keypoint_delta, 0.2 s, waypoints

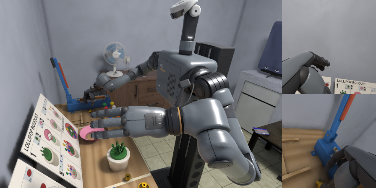R -331 553 996, -7 99 -11, -83 0 55, 16, tips 17 23 123, 25 68 124, 6 44 75, -13 41 66. L -52 241 352, -65 52 55, 75 33 57, 96, tips 17 13 122, 29 -106 123, 6 -107 125, -18 -107 121. Base. Camera 1415, 2 42 91, 100 -5 0

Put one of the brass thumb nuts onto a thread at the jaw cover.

R504502498490501496491500512t500499501i500502500m500500501r500500501 L500500500
